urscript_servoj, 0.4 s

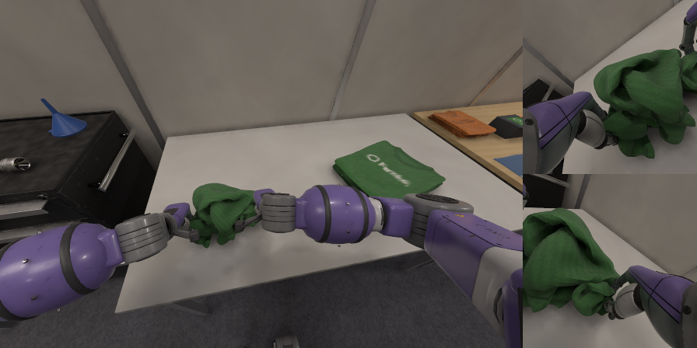R joints 64 37 -79 122 13 -86 80, 414 -63 864, 1 0 -100, 100 1 1, 0, tips 18 52 121, 22 69 125, 5 39 121, -12 53 122. L joints 65 56 -81 128 17 -73 80, 407 160 863, 0 0 -100, -100 0 0, 0, tips 15 -38 126, 22 -50 126, 4 -49 126, -12 -47 122. Torso joints 478. Base. Head -10 48. Camera 140 -14 1366, 66 -12 -74, -17 -98 0
servoj([1.1199, 0.6529, -1.3807, 2.1335, 0.2316, -1.5031, 1.3962]) # right
rq_move(255) # right
set_thumb([0.018, 0.052, 0.121]) # right
set_index([0.022, 0.069, 0.125]) # right
set_middle([0.005, 0.039, 0.121]) # right
set_ring([-0.012, 0.053, 0.122]) # right
servoj([1.1423, 0.9842, -1.4121, 2.2278, 0.2904, -1.2755, 1.3929]) # left
rq_move(255) # left
set_thumb([0.015, -0.038, 0.126]) # left
set_index([0.022, -0.050, 0.126]) # left
set_middle([0.004, -0.049, 0.126]) # left
set_ring([-0.012, -0.047, 0.122]) # left
set_torso([0.478])
set_base([0.000, 0.000, 0.0000])
set_head([-0.1748, 0.8370])

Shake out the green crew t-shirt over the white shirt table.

servoj([1.2344, 0.6445, -1.2791, 2.2010, 0.4045, -1.6265, 1.3375]) # right
set_thumb([0.020, 0.075, 0.107]) # right
set_index([0.021, 0.052, 0.120]) # right
set_middle([0.005, 0.037, 0.120]) # right
servoj([1.2929, 1.0056, -1.3430, 2.2972, 0.4999, -1.3728, 1.3245]) # left
set_thumb([0.020, -0.076, 0.106]) # left
set_index([0.019, -0.028, 0.115]) # left
set_middle([0.005, -0.037, 0.119]) # left
set_head([-0.1766, 0.8363])
